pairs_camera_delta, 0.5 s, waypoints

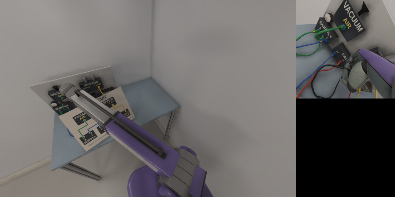R -515 28 819, 20 64 75, -64 -49 59, 0, tips 18 38 104, 20 55 104, 7 32 76, -8 29 69, -16 30 59. Base. Camera 775, 0 -70 -72

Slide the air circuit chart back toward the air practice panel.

position x=+12 y=-21 z=-37 rotation rx=-6.0 ry=+0.9 rz=+12.6 thumb thumb_x=+0 thumb_y=+8 thumb_z=-5 index index_x=+1 index_y=-9 index_z=-6 middle middle_x=+0 middle_y=+1 middle_z=-5 ring ring_x=+0 ring_y=+0 ring_z=-6 little little_x=+0 little_y=+0 little_z=-2 | base forward=+0 left=+0 turn_left=+0.0
